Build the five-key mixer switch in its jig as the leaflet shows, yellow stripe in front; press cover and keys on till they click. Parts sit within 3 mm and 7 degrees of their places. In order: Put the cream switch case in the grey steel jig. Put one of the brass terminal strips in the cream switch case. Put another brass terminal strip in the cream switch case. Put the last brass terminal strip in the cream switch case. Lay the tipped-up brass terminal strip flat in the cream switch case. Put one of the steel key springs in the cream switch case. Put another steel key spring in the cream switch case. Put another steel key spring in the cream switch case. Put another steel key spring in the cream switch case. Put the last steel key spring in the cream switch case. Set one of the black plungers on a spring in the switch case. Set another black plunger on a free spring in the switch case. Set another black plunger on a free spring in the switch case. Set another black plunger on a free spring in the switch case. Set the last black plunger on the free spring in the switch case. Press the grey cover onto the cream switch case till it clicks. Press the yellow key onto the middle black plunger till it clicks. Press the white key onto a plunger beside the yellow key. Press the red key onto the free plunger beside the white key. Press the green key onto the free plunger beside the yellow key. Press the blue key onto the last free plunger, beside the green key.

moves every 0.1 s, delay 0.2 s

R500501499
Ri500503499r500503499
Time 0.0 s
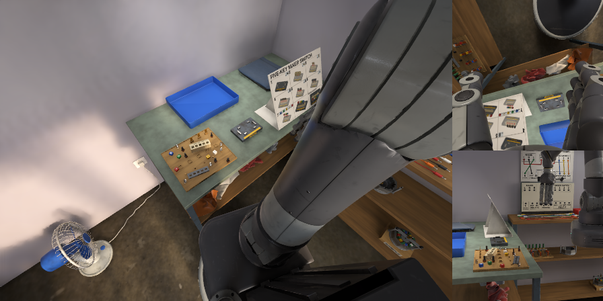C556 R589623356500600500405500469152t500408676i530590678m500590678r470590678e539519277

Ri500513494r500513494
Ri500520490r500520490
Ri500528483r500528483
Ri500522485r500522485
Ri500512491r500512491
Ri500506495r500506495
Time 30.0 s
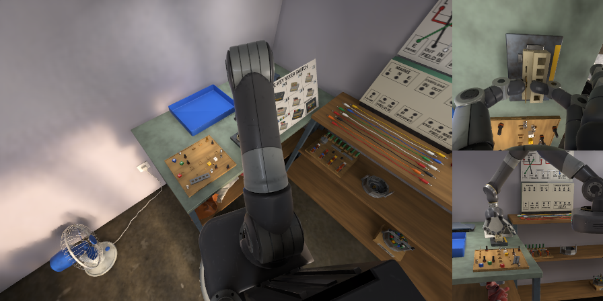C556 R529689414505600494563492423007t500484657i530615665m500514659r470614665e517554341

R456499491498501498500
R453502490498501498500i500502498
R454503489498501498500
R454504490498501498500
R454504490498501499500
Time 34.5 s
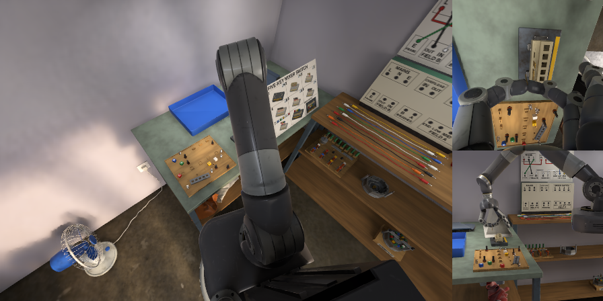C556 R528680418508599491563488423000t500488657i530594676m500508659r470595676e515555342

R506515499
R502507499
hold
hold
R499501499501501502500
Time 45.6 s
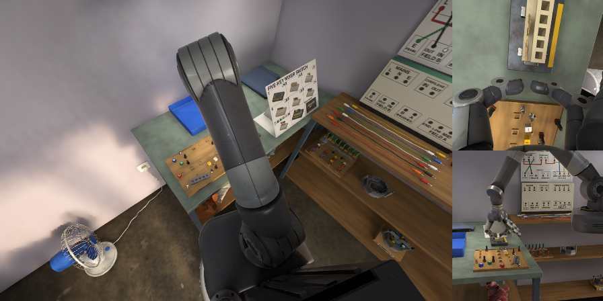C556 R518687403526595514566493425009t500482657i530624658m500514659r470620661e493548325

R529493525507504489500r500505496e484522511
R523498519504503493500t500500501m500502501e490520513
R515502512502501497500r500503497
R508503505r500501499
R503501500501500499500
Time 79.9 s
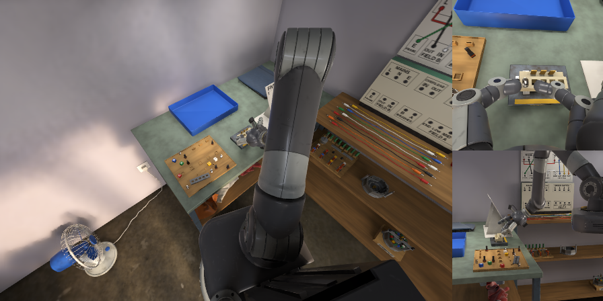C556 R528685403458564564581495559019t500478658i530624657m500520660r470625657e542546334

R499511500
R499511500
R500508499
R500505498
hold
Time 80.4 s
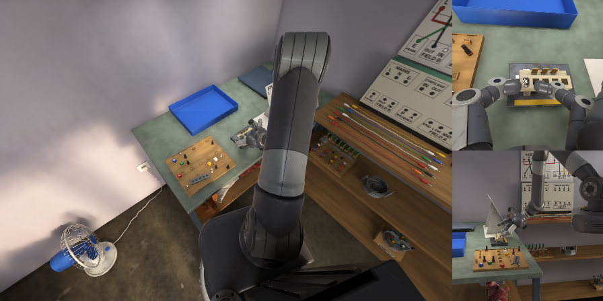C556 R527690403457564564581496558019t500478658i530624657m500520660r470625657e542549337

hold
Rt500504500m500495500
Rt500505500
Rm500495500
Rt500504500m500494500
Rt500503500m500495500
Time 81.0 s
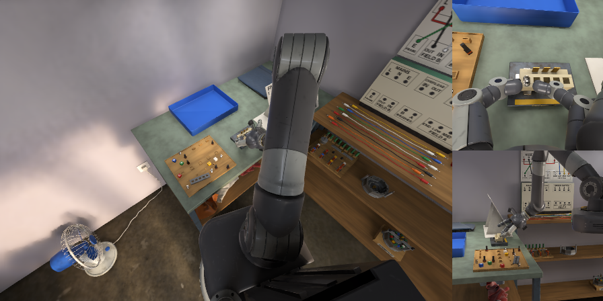C556 R527690403457564564581496558012t500481658i530624657m500516660r470625657e542549338

Rt500503500m500494500
Rt500504500m500494500
Rt500500499m500498499
Rt500501498i500498502m500496497r500498501
Rt500502497i500495505m500495496r500495504
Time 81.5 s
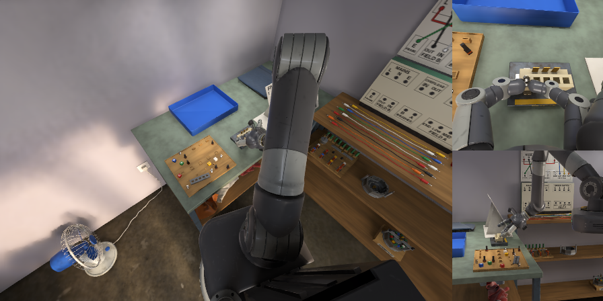C556 R527690403457564564581496558003t500484659i530624657m500511661r470625657e542549338

R500501499500500499500t500504498i500493506m500494497r500494505
R500500499496500497500t500505498i500492506r500492506
R500499498492500494500i500492506m500493496r500492506
R500498498488500491500i500492506m500492496r500492506
R500497499486499489500t500505497i500492505r500492505
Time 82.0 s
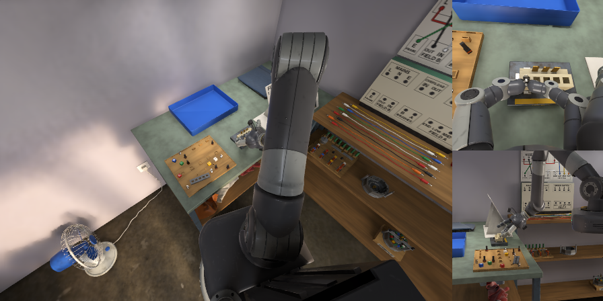C556 R527690403459568561581496559003t500484658i530616664m500511661r470616664e539547335

R500497500487499489500i500492505r500492505
R499498500488500490500i500492505r500492505
R499499501488500491500i500492505r500492505
R499499502490500492500i500492504r500492505
R500499501491500492500e469505504
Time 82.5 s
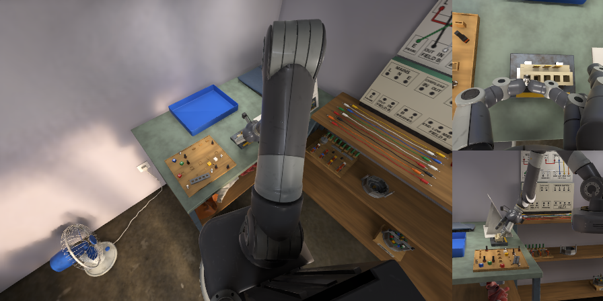C556 R527689402472585544580495560003t500484658i530606671m500510660r470606671e534541329

R499500500490500492500
R498500501488500492500i500496501
R499500501487500491500
R499501501487500489500e453521510
R498501501487500489500
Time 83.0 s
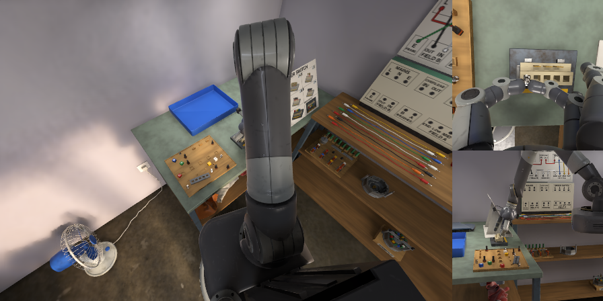C556 R527688403486596523579496562003t500484658i530596676m500510661r470598675e513543329

R498501501487500490500
R499501500490500493500
R500501499495500496500
hold
hold
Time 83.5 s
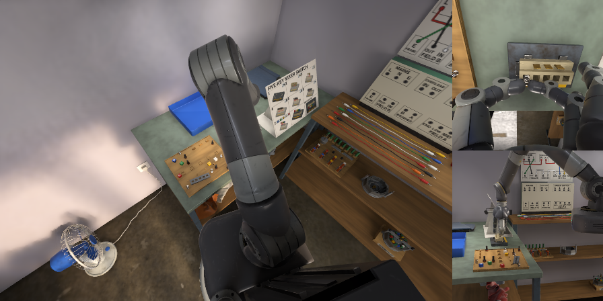C556 R527688404503600503578496562003t500484658i530594676m500510661r470598676e499551332

hold
hold
R499501499498500499500
R499502500495500497500
R498503501494500495500
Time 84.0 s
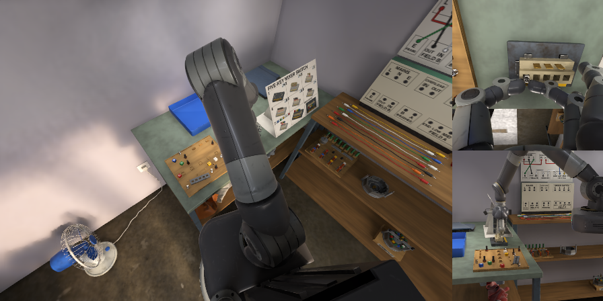C556 R527688404504600502578496562003t500484658i530594676m500510661r470598676e497552333

R499503501495500495500
R499503500496500496500
R499503500497500497500
R500502500
R501501499499500500500
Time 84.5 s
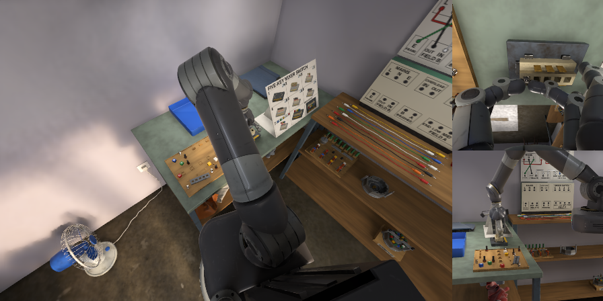C556 R526690404511599493578496563003t500484658i530594676m500510661r470598676e492559335

hold
hold
hold
hold
Rt500503499m500496498
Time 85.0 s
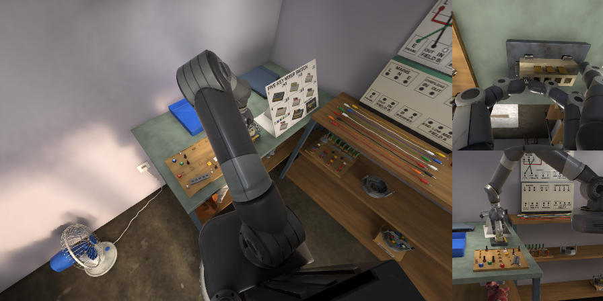C556 R526690405512599491578496563003t500484658i530594676m500510661r470598676e492559336

Rt500501500m500499500
Rt500498500m500502500
Rt500497500m500503500
Rt500495500m500505500
Rt500498500i500514493m500505500r500513492
Ri500517491r500519487
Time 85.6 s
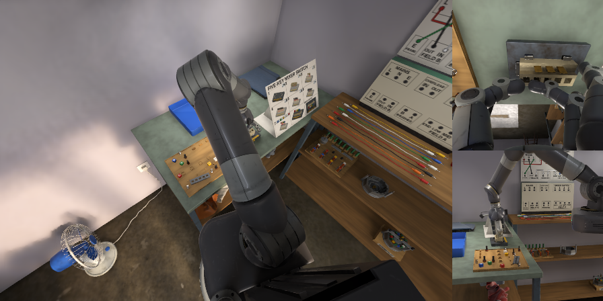C556 R526690405512599491578496563007t500482658i530594676m500512661r470598676e492559336

Ri500521488r500520487
R498497496501501500500t500497500i500514490m500504500r500515489
R493492492501503500500i500512491r500509493
R484492483501508501500i500509493r500504496
R473498472503515502500t500499500i500506496r500504496
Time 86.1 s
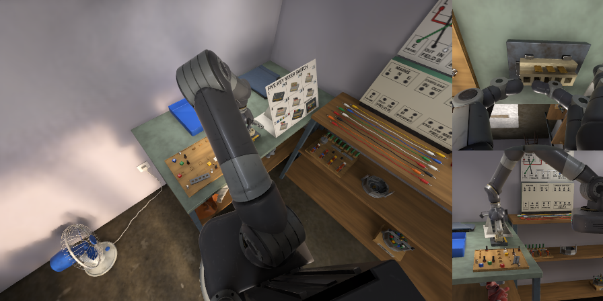C556 R525689404512599492578496562013t500480658i530615664m500517661r470620661e492559335

R466504465505522502500i500503498r500504496
R463506462506525502500m500500499
R465507463505524502500
R469507467505520502500
R474508473503514501500
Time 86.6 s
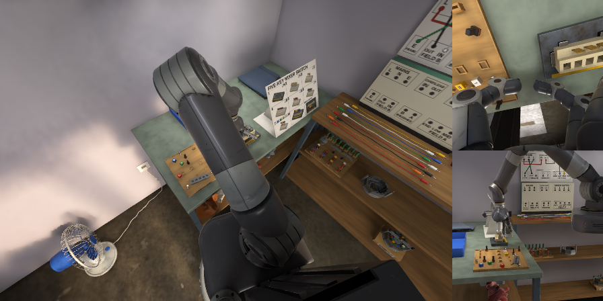C556 R510689389506600496594495534018t500478658i530624657m500520661r470621661e483552322

R482509481502507500500
R490508489501503500500
hold
hold
hold
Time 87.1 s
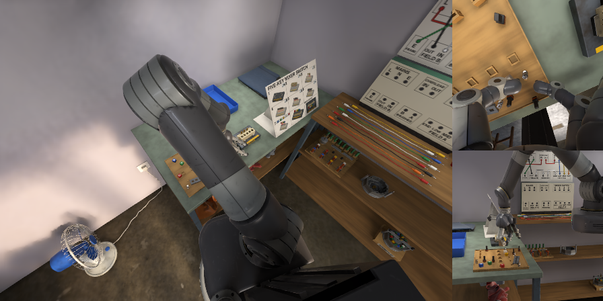C556 R498693377505600501599495510018t500478658i530625657m500519660r470621661e476550311

hold
R500507499
R500512500
R501513501e494514511
R501511500t500504500m500496500r500504496e494513510
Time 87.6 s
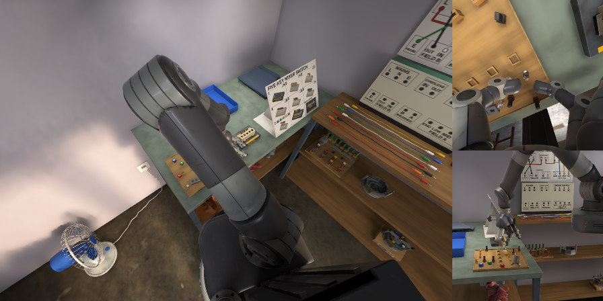C556 R498695377505600500599495511018t500478658i530625657m500519660r470621661e475551313

R500507499t500505500m500495500e496509507
Rt500505500
Rt500504500m500495500
Rt500504500m500495500
Rt500504500m500495500
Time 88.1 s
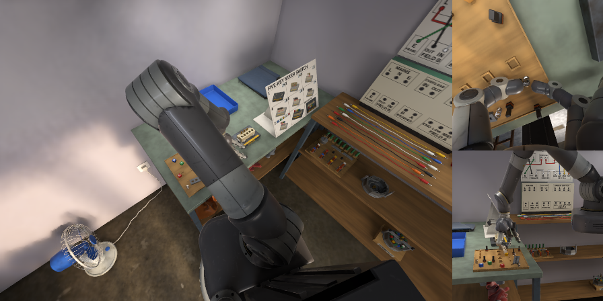C556 R498698377505600500599495511009t500482658i530625657m500515660r470620661e474553315

Rt500499499m500499500
Rt500500498i500499501m500497498r500504497
R501499499t500501498i500496503m500496497r500501499
R504491502500502501500i500494505r500498501
R509483507501506502500t500503499i500493506m500495498r500495504
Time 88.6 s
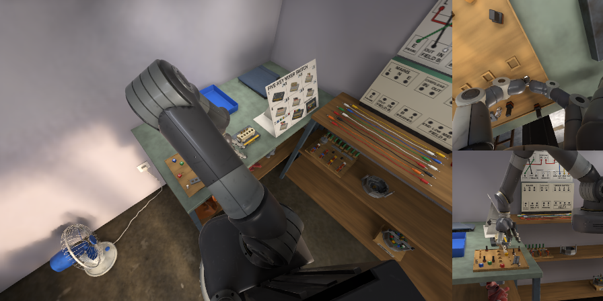C556 R498698377505600500599495511004t500484657i530624657m500511660r470621660e474553315

R521482517504516504500t500504498i500492506r500492506
R531484525506526505500i500492506m500494498r500492506
R535487528507531506500t500505498i500492506m500494497r500492506
R534489528509534506500i500492505m500493497r500492505
R534490528511535504500i500492505r500492505
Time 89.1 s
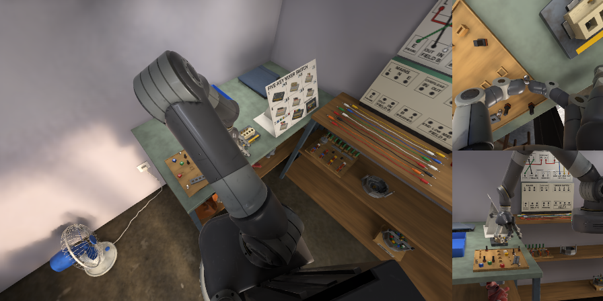C556 R508690386499600506598502480004t500484658i530613667m500511660r470613666e481550318

R534491528511534502500t500505497i500495503r500493504
R532493527510529501500i500495503m500493496r500492504
R528496524508522500500
R521503517505513499500i500496502r500494503
R513508510502505499500r500494502
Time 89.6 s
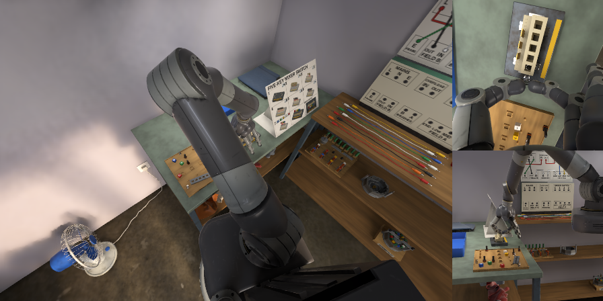C556 R526685403502597524569516429003t500484658i530603673m500511660r470601673e482553323

R506507503t500505498i500498501m500494497
Rt500503498i500498500m500496498r500499500
Ri500501499m500497499r500506498
R500500499i500504498r500509496
Ri500506497m500497498r500508496
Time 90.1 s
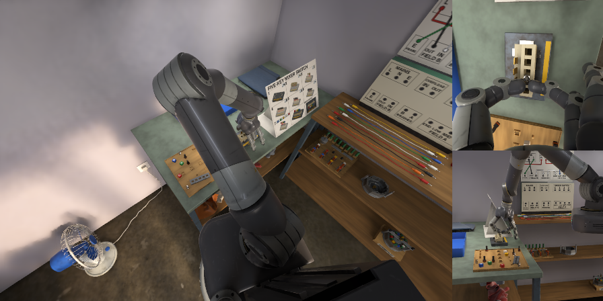C556 R531687407505596527563517424003t500484658i530599675m500511660r470595676e482556326

Rt500502499i500505497r500506497
R499501499499500499500
R496501498498500498500
R494501497496501497500i500502499r500501499
R495502497495501496500
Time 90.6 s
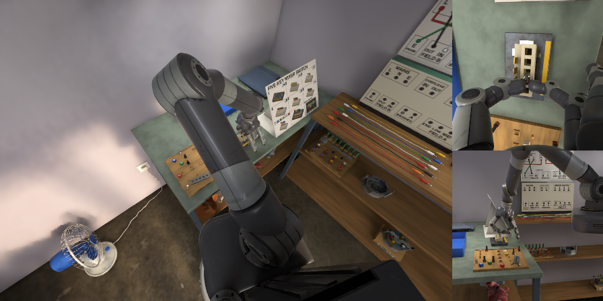C556 R530687407506596526563516424003t500485658i530605671m500511660r470606671e480557326

R497503498497501497500t500503499m500496498
Rt500502499i500499500
Ri500499500
R500500499
Ri500501500
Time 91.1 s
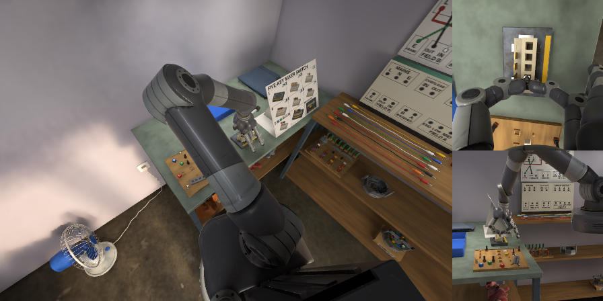C556 R529688406511597520562509422003t500484658i530606670m500511660r470606670e476561325

R500501499
hold
R501502498
R500502496
R500502496
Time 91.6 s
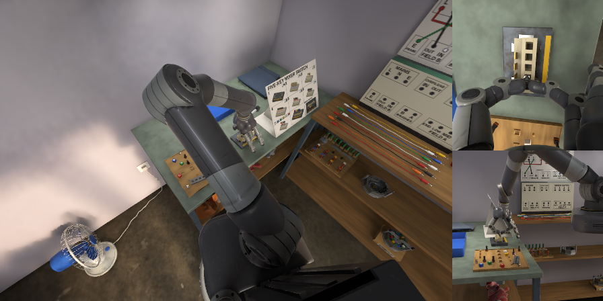C556 R528688406511597520562509422003t500484658i530607670m500511660r470607670e476561325

hold
R500502500498500501500
R501503501495500503500
R502503502492500504500
R502503502490500505500
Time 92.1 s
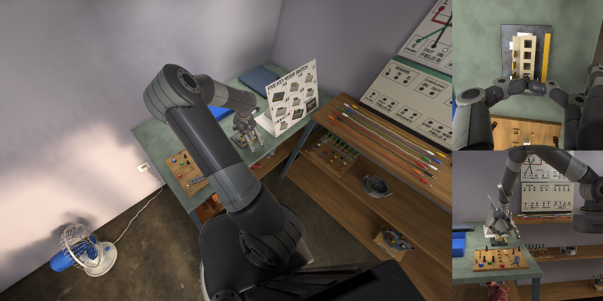C556 R528689406509598517562508422003t500484658i530607670m500511660r470607670e477562327

R502502501492500504500
R502501500496500502500
hold
hold
hold
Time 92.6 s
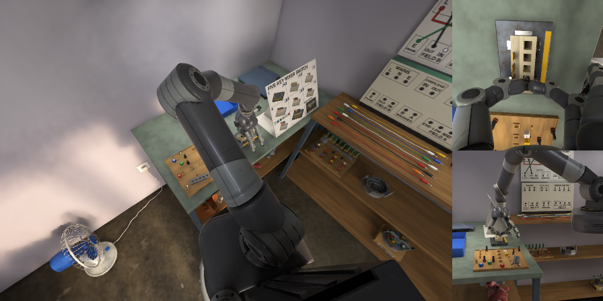C556 R529690406504600506562502422003t500484658i530607670m500511660r470607670e480565332

Rt500501499m500498499
Rt500499500m500499500
Rt500498500m500502500
Rt500497500m500503500
Rt500497500i500504497m500506500r500504497
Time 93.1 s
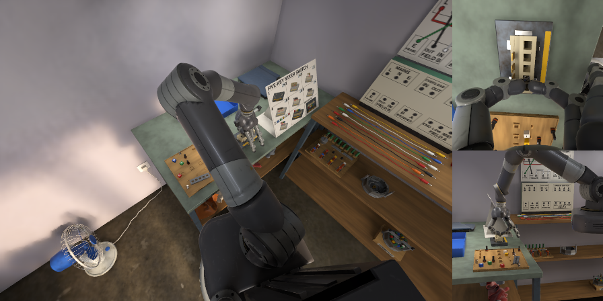C556 R529690406504600506562502422004t500484658i530607670m500511660r470607670e481565332

Rt500498500i500511493r500511493
Ri500513490m500503500r500512492
Ri500511491r500511492
R498498497t500497500i500505496m500503500r500508494
R495492494i500503497m500503500r500506495
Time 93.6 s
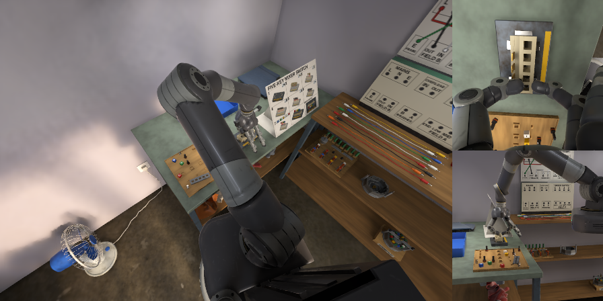C556 R529689406504600506562502422012t500481658i530617664m500517660r470618662e481565332

R489490485499500500500t500497500i500503497
R479495474i500505496
R472501466499501500500i500510491r500501499
R470503463498501500500i500510491
R469504463497501501500i500505496e480499476
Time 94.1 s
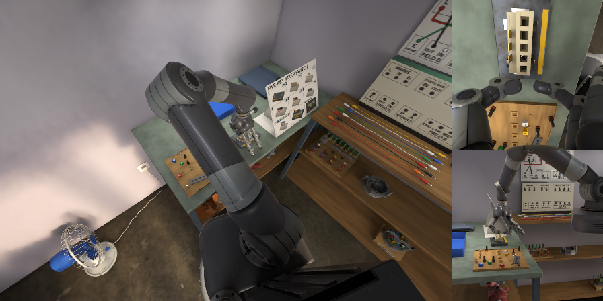C556 R520687396504600505561501421018t500478658i530620661m500519660r470624657e475559323

R470504463497501501500i500504496
R469504463497501500500i500502498
R469504463497501500500
R469505463
R470505463497500501500
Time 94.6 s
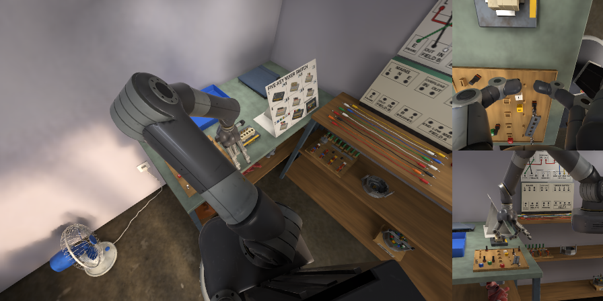C556 R503688376503600500560498420018t500478658i530625657m500520660r470625657e466556306

R472504465
R475505469498501500500
R480506475
R486508482
R493507490499500501500
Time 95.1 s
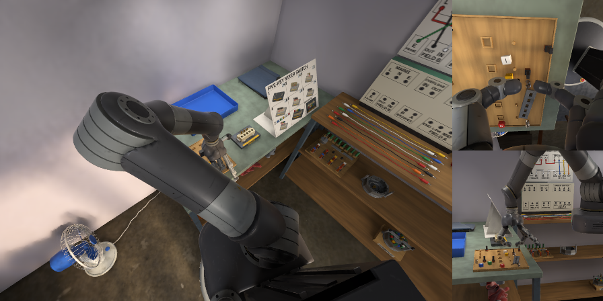C556 R488691358503600497559496419018t500478658i530625657m500520660r470625657e461554291

R498503496
hold
R500500499
hold
R500504498
R500510498
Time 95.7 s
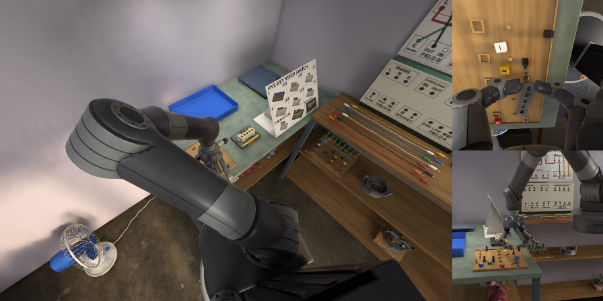C556 R486693356502600496559496419018t500478658i530625657m500520660r470625657e460554290

R500513498
R500512499
R501508499
R501504499
hold
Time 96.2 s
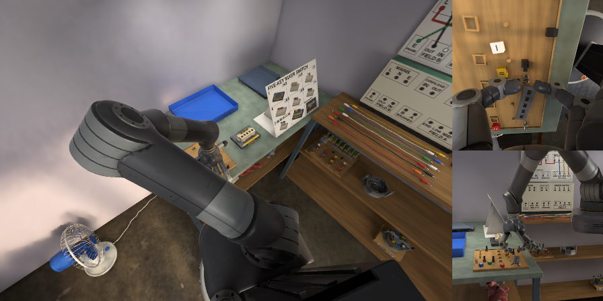C556 R486698355502600496559495419018t500478658i530625657m500520660r470625657e458557292

hold
Rt500505500m500495500
hold
Rm500495500
Rt500504500m500495500
Rt500503500m500495500
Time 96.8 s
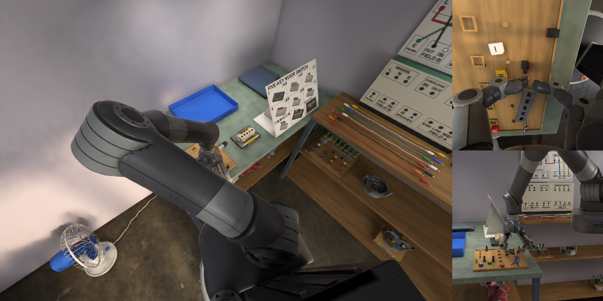C556 R486698355502600496559496419011t500482658i530625657m500516660r470625657e458557292

Rt500503500m500495500
Rt500499499m500499499
Rt500501498i500498502m500496497r500498502
Rt500502498i500493506m500496497r500493506
Rt500503499m500495498
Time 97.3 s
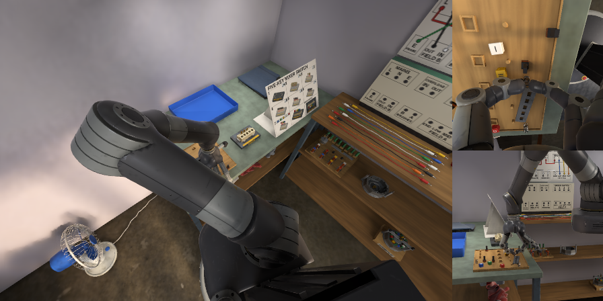C556 R486698355502600496559496419005t500484658i530625657m500511660r470625657e458557292

R501495499t500504499i500492506r500492506
R501485499t500504498i500492506m500494497r500492506
R504475503501500500500t500505497i500492506m500493496r500492506
R511467511502500500500i500492505m500492496r500492505
R520472521503499499500i500492505r500492505
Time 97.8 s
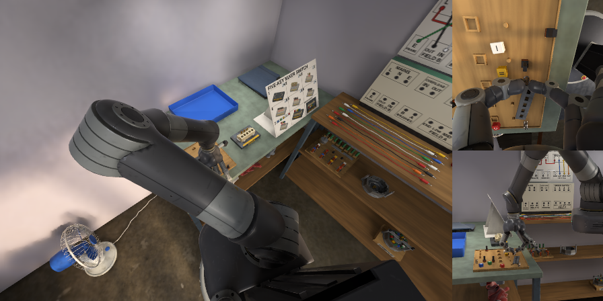C556 R486693355502600496559496419004t500484658i530614665m500511660r470614666e461553289

R528486530504499499500i500492505r500492505
R532496535506499499500i500492505r500492505
R534500537507499499500i500492504r500492504
R534501536507499499500
R533502536508499499500
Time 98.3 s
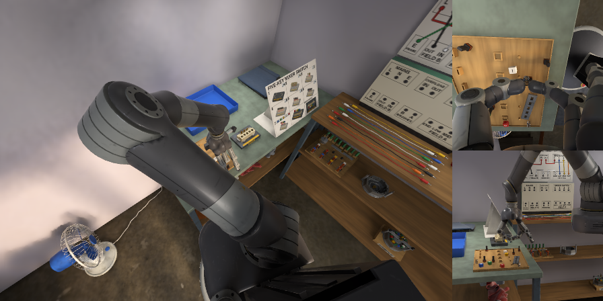C556 R499684370503600505560502420004t500484658i530602673m500511660r470602673e467550298

R534502535508499499500i500496502r500496501
R534501535508500499500
R534501536508499499500
R533501536507499499500
R531502534506499500500
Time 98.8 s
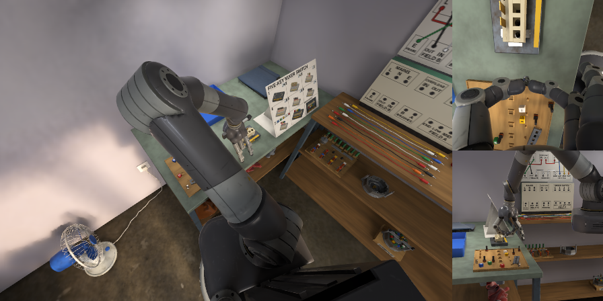C556 R518684391505598518562511422004t500484658i530595676m500511660r470594676e475552315

R528502530506499500500e513514528
R523504524e509515524
R516506516
R509506509502500500500
hold
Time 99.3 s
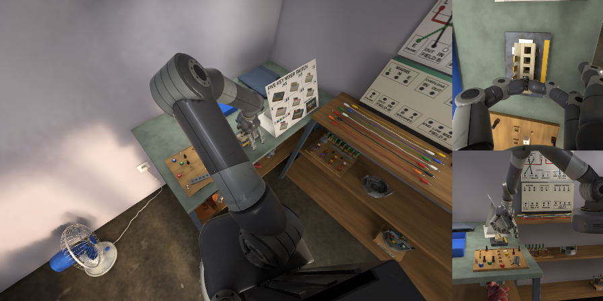C556 R533685408505597526563517424004t500484658i530594677m500511660r470594676e483557328

hold
R500500499
hold
hold
R499502497
R497503496
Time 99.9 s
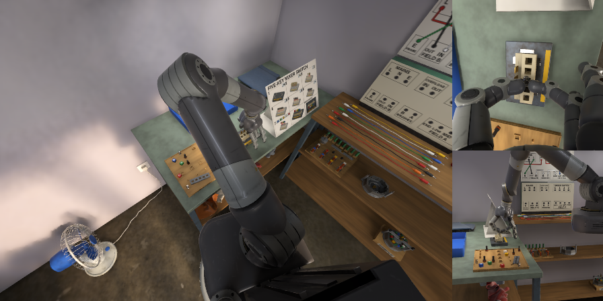C556 R534687410505596527563518424004t500484658i530594677m500511660r470594676e484557329

hold
R500501499500501500500
hold
hold
R500501498
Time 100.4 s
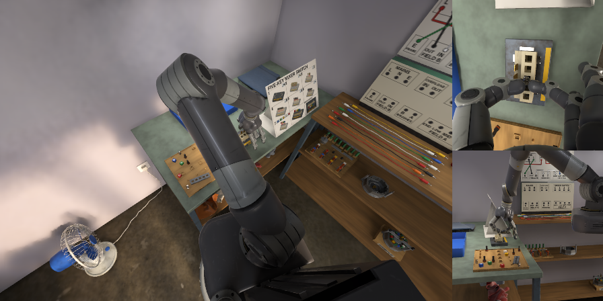C556 R533687409505596527562518424004t500484658i530594677m500511660r470594676e483558328

R500502498
R500502497
R500502496
hold
R501502499
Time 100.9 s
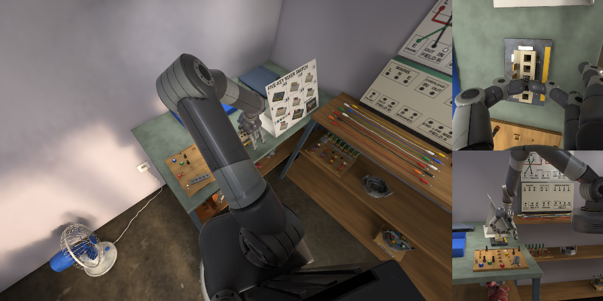C556 R533688408505596527562518424004t500484658i530594677m500511660r470594676e483558328

R501503501497500502500
R501503501493500503500
R502503502491499504500
R502503502490499505500
hold
